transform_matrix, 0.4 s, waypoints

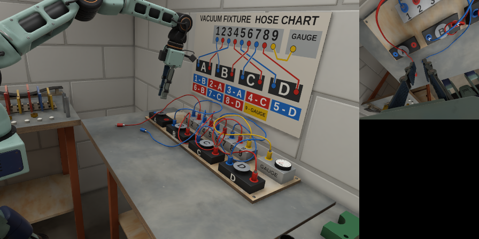R 643 51 1021, -14 15 -98, -41 -91 -8, 24. Base. Camera -4 -705 1287, 66 66 -36, 72 -69 6
matrix: 0.899 -0.412 -0.145 0.643 -0.392 -0.908 0.148 0.051 -0.193 -0.076 -0.978 1.021; gripper: 0.024
base: 0.000 0.000 0.000

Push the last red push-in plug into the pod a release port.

matrix: 0.694 -0.543 -0.473 0.574 -0.416 -0.839 0.352 0.130 -0.588 -0.048 -0.808 0.970
